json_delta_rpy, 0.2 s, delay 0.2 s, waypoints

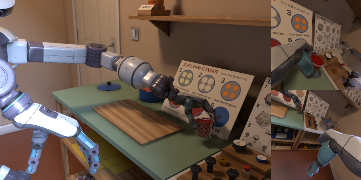R 491 -491 185, 0 0 -100, 100 0 0, 119, tips 21 -14 152, 30 130 154, 6 130 155. L 996 -130 89, 17 -77 -61, -98 -21 0, 58, tips 20 -16 153, 30 -94 154, 5 -96 154. Base. Camera 608 -1015 543, 11 94 -32, 99 -12 0

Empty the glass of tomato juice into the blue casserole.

{"right": {"position": {"x": -0.9, "y": 0.2, "z": 0.8}, "rotation": {"roll": -0.1, "pitch": -0.1, "yaw": 0.0}}, "left": {"position": {"x": -22.9, "y": 63.1, "z": 60.0}, "rotation": {"roll": 0.3, "pitch": 0.1, "yaw": -0.1}, "grip": 0.37, "thumb": {"thumb_x": 3.2, "thumb_y": -24.0, "thumb_z": -3.1}, "index": {"index_x": -0.2, "index_y": 15.2, "index_z": -2.5}, "middle": {"middle_x": 0.2, "middle_y": 9.5, "middle_z": -2.1}}, "base": {"forward": -0.1, "left": 0.1, "turn_left": 0.0}}
